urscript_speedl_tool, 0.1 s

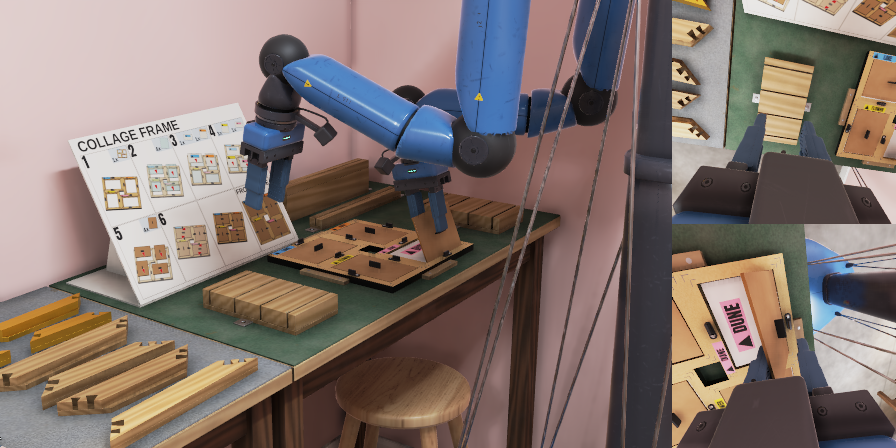R 171 542 1716, 20 97 -15, 78 -25 -57, 33. L -115 419 1486, -16 98 12, 60 0 80, 44. Base. Camera 614, 0 30 95, 100 1 0

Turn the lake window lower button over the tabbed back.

speedl(in_tool([0.000, 0.000, 0.000, 0.00, 0.00, 0.00]), a=5) # right
rq_move(132) # right
speedl(in_tool([0.000, 0.000, 0.000, 0.00, 0.00, 0.00]), a=5) # left
rq_move(136) # left
set_base([0.000, 0.000, 0.00])
